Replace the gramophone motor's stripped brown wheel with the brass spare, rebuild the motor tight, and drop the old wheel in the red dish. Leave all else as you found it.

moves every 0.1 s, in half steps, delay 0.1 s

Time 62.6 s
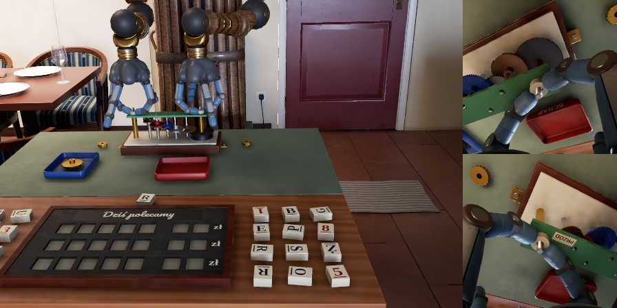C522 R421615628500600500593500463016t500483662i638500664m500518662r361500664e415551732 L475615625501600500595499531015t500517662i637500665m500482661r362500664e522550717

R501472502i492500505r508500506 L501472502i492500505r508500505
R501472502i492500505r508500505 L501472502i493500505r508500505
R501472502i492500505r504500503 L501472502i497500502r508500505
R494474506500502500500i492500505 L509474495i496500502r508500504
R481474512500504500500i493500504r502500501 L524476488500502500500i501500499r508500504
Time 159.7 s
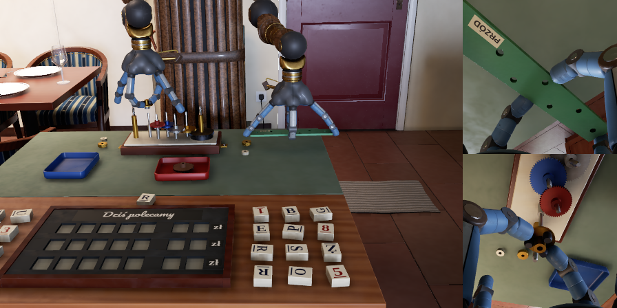C522 R433609628499600501449500414028t500476663i633500669m500523663r378500674e411551730 L545633615500600500505500600035t500530663i639500664m500475662r363500664e530550718

R499504504497500499500
R499500503
hold
hold
R499500503
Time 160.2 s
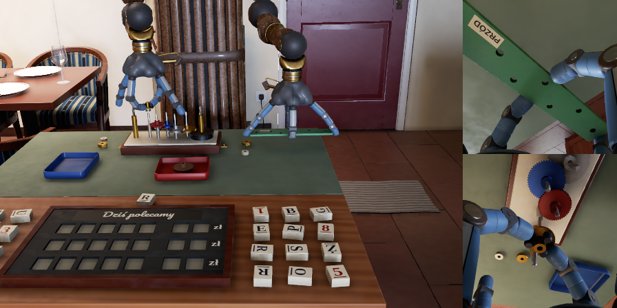C522 R433611628500600500448500414028t500476663i633500669m500523663r378500674e411551730 L545632615500600500505500600035t500530663i639500664m500475662r363500664e530550718

R499502503
R499506503
R498508501
R498508501
R501506502
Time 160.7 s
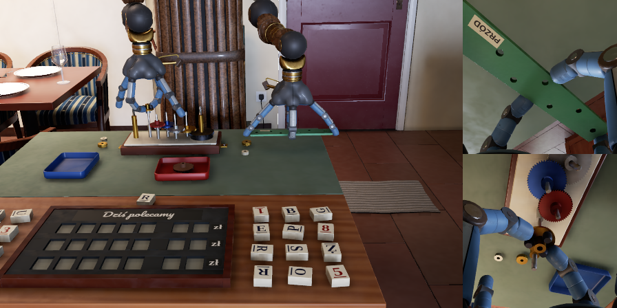C522 R433612628500600500448500414028t500476663i633500669m500523663r378500674e411551730 L545632615500600500505500600035t500530663i639500664m500475662r363500664e530550718

R501502502
hold
hold
R499518503
R499538503
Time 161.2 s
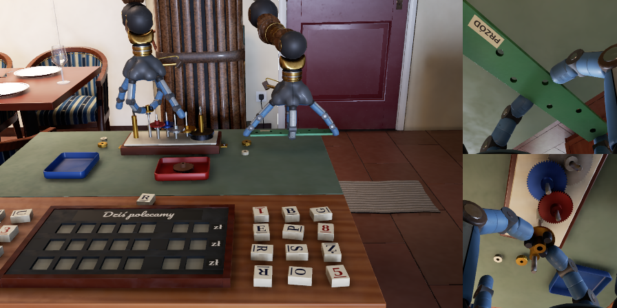C522 R433613628500600500448500414028t500476663i633500669m500523663r378500674e411551730 L545632615500600500505500600035t500530663i639500664m500475662r363500664e530550718

R498542501
R498534501 Lt500484489m500524482
R501518502
hold
hold
